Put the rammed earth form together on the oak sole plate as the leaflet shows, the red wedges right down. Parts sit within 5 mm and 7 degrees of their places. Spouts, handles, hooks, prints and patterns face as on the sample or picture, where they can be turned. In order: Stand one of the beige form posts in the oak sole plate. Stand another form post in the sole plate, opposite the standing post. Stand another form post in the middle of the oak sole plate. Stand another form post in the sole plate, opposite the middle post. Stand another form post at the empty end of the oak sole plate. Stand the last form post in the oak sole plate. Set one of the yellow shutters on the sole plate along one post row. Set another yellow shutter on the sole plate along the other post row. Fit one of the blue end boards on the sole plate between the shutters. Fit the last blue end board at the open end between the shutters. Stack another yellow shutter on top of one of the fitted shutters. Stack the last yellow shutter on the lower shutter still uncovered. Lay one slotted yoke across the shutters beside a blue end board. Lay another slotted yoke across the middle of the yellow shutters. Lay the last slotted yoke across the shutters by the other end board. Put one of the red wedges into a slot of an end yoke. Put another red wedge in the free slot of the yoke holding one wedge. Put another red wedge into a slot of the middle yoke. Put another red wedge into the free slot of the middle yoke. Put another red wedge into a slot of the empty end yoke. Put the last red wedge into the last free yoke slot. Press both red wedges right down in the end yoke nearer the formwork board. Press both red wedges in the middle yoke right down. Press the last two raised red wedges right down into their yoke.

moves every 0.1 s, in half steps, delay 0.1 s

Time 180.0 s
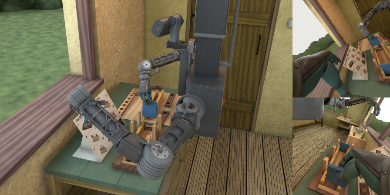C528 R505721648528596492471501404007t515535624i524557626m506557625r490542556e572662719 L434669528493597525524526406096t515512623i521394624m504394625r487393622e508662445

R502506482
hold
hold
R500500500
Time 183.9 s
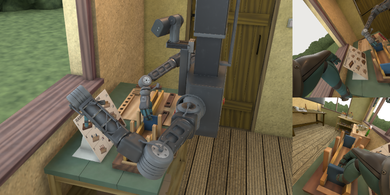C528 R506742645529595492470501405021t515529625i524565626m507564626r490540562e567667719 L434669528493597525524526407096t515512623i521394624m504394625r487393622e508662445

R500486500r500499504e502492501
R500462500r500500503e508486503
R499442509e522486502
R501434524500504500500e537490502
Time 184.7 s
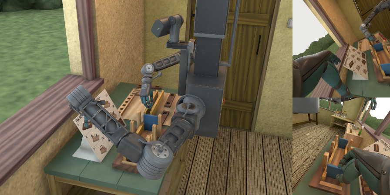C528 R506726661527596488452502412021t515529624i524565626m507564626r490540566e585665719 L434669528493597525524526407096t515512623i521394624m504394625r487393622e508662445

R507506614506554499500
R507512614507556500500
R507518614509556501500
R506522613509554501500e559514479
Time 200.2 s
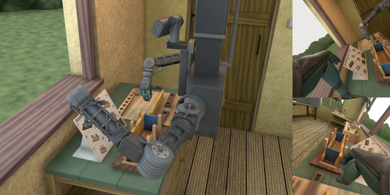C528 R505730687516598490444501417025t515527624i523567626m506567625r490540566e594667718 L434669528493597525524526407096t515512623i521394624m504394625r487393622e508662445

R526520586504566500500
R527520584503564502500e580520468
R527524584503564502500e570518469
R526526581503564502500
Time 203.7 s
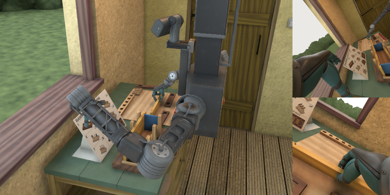C528 R519762736497599487403500525011t515532624i524558626m507558625r490541565e617671708 L434669528493597525524526407096t515512623i521394624m504394625r487393622e508661445

Rt503529488i497485494m499488494r500500497
Ri497484494r500500497
Rm499487494r500500497
Rr500500497
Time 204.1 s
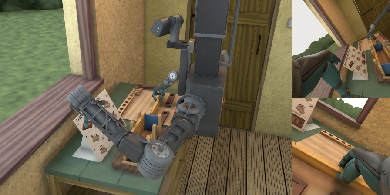C528 R519762736496599487403500525010t515533624i524558626m506558625r490541561e617671708 L434669528493597525524526407096t515512623i521394624m504394625r487393622e508661445

Rr500500497
R500494500497500501500
R501482503489500502500r500501497
R501466503486500503500
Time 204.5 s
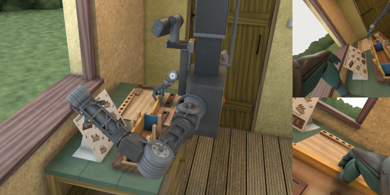C528 R519761736496599483403500526010t515533624i524557626m506558625r490541558e618671708 L434669528493597525524526407096t515512623i521394624m504394625r487393622e508661445

R499452502488500504500
R498436499r500501499e520502487
R495420497497504501500e525502483
R488408490498510499500
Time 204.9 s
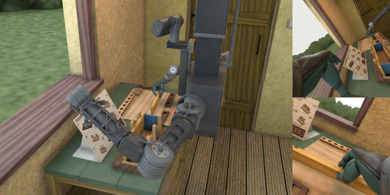C528 R518748736494597478404500526010t515533624i524557626m506558625r490542556e622672705 L434669528493597525524526407096t515512623i521394624m504394625r487393622e508661445

R477400480500518500500
R468402468500522500500
R458408458500526500500
R449416450499526502500e487492509
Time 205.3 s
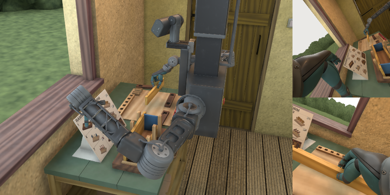C528 R511725728491598480410500543010t515533624i524557626m506558625r490542556e625668704 L434669528493597525524526407096t515512623i521394624m504394625r487393622e508661445

R439426444499526502500e475502517
R433436438500526500500
R429442433500528500500
R427452429497528501500
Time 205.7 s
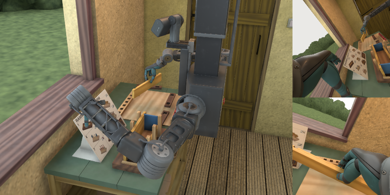C528 R499714717488598483418500558010t515533624i524557626m506558625r490542556e617667709 L434669528493597525524526407096t515512623i521394624m504394625r487393622e508661445

R423458427497526501500
R426466431499522502500
R433472438499518502500
R447478449499514502500
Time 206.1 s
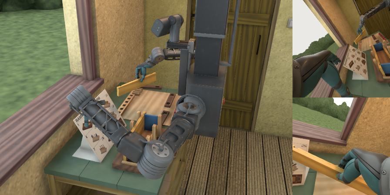C528 R482705701484598485430500571010t515533624i524557626m506558625r490542556e598665717 L434669528493597525524526406096t515512623i521394624m504394625r487393622e508661445

R463484464
R480492480500502500500
R491496492
hold
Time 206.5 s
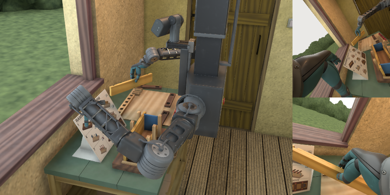C528 R479704697484598485431500573010t515533624i524557626m506558625r490542556e590664719 L434669528493597525524526407096t515512623i521394624m504394625r487393622e508661445

hold
Rt505528488i497484493r500501500
B497500503
B489500510
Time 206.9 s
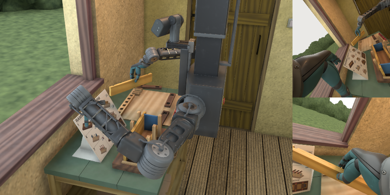C528 R478704697484598485431500573010t515532624i525557626m506558625r490543556e590664719 L434669528493597525524526407096t515512623i521394624m504394625r487393622e509661445

B478500521
R506502499 B466500533
B455501543
B447503551
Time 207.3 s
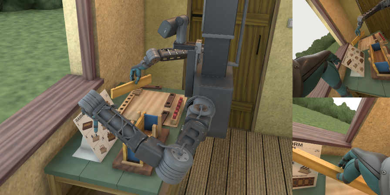C528 R481704682486598484424500565010t515532624i526557626m506558625r490543556e590664716 L455669509490597524534526410096t515512623i521394624m504394625r487393622e533661437

B441505557
B437508562
B436512565
B437514566
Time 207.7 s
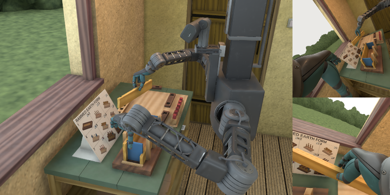C528 R488704658489598482414500552010t515532624i526557626m506558625r490543556e589664708 L490669483487597523548526416096t515512623i521394624m504394625r487393622e583661423

B440516564
B446518559
B453518553
B462517546
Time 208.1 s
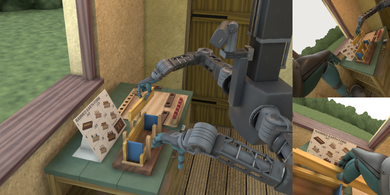C528 R498704625493598480406500534010t515532624i526557626m506558625r490543556e588664696 L534669454482597519563526427096t515512623i521394624m504394625r487393622e633661414

B471514536
B480510526
B489506514
hold
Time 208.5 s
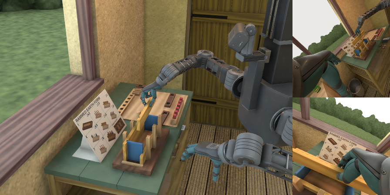C528 R502704614494598479404500528010t515532624i526557626m506558625r490543556e587664689 L549669446481596518568526432096t515512623i521394624m504394625r487393622e655661412

Rt506529488i495484493m499488494
hold
hold
hold
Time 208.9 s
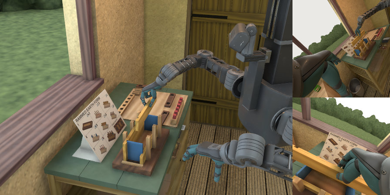C528 R502704614494598479404500528010t515532624i524557626m505558625r490543556e587664689 L549669446481597518568526431096t515512623i521394624m504394625r487393622e654661412

hold
hold
R513508499
R525520497
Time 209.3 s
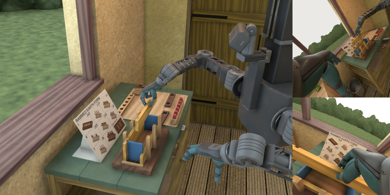C528 R503705614494598479404500528010t515532624i524557626m505558625r490543556e587664689 L549669446481597518568526431096t515512623i521394624m504394625r487393622e655661412

R525534497
R517540499
R507534500
R503522499
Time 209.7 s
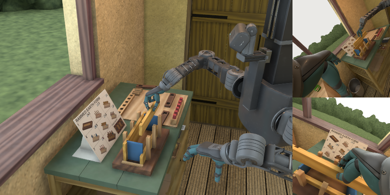C528 R507712614494598479404500528010t515532624i524557626m505558625r490543556e590665690 L549669446481597518568526431096t515512623i521394624m504394625r487393622e655661412

hold
R500502500
hold
hold
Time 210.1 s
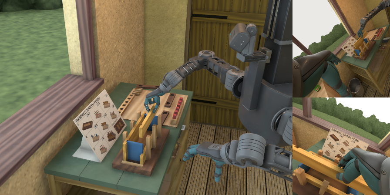C528 R507714614494598479404500528010t515532624i524557626m505558625r490543556e590665690 L549669446481597518568526431096t515512623i521394624m504394625r487393622e655661412

hold
hold
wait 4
R497498501
hold
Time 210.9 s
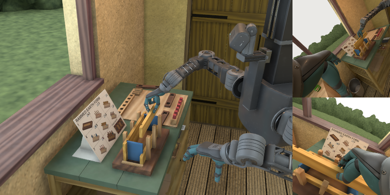C528 R507714614494598479404500528010t515532624i524557626m505558625r490543556e590665690 L549669446481597518568526431096t515512623i521394624m504394625r487393622e655661412

hold
hold
R503516495503502499500t504529488i496483492
R505534489506502499500
R505540489
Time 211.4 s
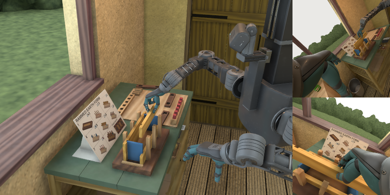C528 R507716613494598481404500529010t515532624i524557626m505558625r490543556e588665690 L549669446481597518568526431096t515512623i521394624m504394625r487393622e655661412

R504534493
R507532497
R507530497
R502526497
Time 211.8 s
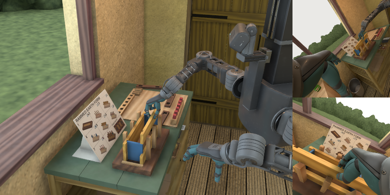C528 R508724612494598482404500529010t515532624i524557625m505558625r490543556e587666689 L549669446481597518568526431096t515512623i521394624m504394625r487393622e655661412

R500520500
R499516502
R499514502
R500508500
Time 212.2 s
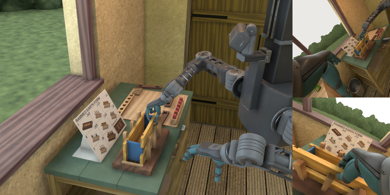C528 R508728612494598482404500529010t515532624i524557625m505558625r490543556e586667689 L549669446481597518568526431096t515512623i521394624m504394625r487393622e655661412

hold
hold
hold
hold
R500514500
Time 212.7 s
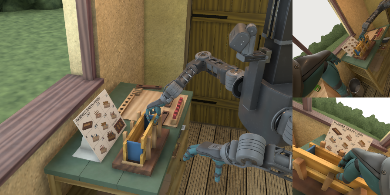C528 R508729612494598482404500529010t515532624i524557625m505558625r490543556e586667689 L549669446481597518568526431096t515512623i521394624m504394625r487393622e655661412

R498528499501502498500
R498538499
R497536501
R499534502
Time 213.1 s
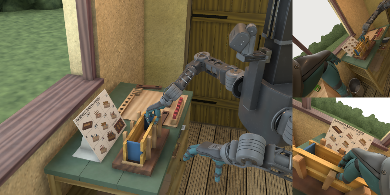C528 R508735612495598482405500530010t515532624i524557625m505558625r490543556e584668688 L549669446481597518568526431096t515512623i521394624m504394625r487393622e655661412

R500528500
R500522500
R500518500
hold
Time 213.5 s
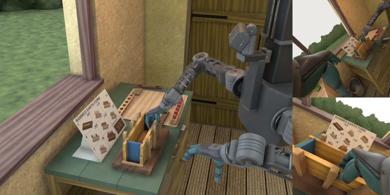C528 R508741612495598482404500530010t515532624i524557625m505558625r490543556e583669687 L549669446481597518568526431096t515512623i521394624m504394625r487393622e655661412

hold
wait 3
R502502501t502515495i498491497m500494498
Rt499500500i500499500m500499500
Rt500498500i500502500m500502500
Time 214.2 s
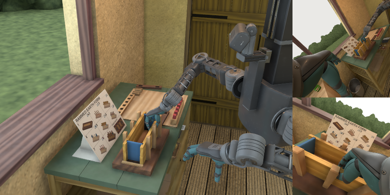C528 R508741612495598482405500530012t515531624i524558626m505558625r490543556e583669687 L549669446481597518568526431096t515512623i521394624m504394625r487393622e655661412

R500504500t500496500i500504500m500504500
Rt500491500i500513500m500511500r500499502
Rt501479500i499522499m500523500r500498506
R500498500502500501500t500482500i500521499m500521500r500497507
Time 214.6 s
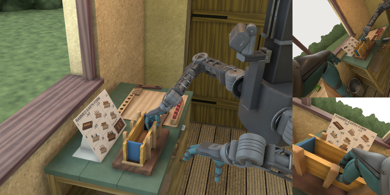C528 R508742612495598482405500530028t515524624i524567626m505567625r490543557e583669687 L549669446481597518568526431096t515512623i521394624m504394625r487393622e655661412

Rt500489500i500513500m501513500r500498506
Rt500497500r500499504
hold
hold
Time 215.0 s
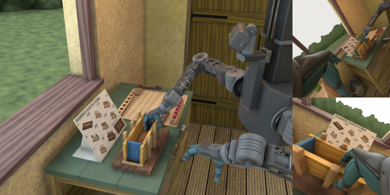C528 R508742612494598483405500530060t515509624i524584626m506584625r490540565e583669687 L549669446481597518568526431096t515512623i521394624m504394625r487393622e655661412

Rr500500501
R500488500
R501464503
R502440516
R507426533501500498500
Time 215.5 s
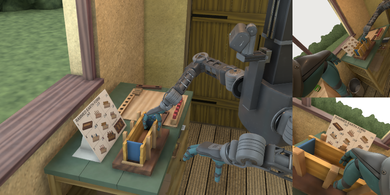C528 R508737612494598483405500530060t515509624i524584626m506584625r490540566e586667689 L549669446481597518568526431096t515512623i521394624m504394625r487393622e655661412

R514434556
R522450581504500498500
R527470598507500497500e596494521
R526488607507502497500e597500515
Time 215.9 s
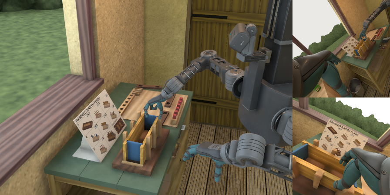C528 R511724626495599485405500530060t515509624i524584626m506584625r490540566e603664693 L549669446481597518568526431096t515512623i521394624m504394625r487393622e655661412

R525504609507502497500e593498510
R526512607507500497500e586494503
R525522604507500497500e579492499
R525530604508500498500e567492496
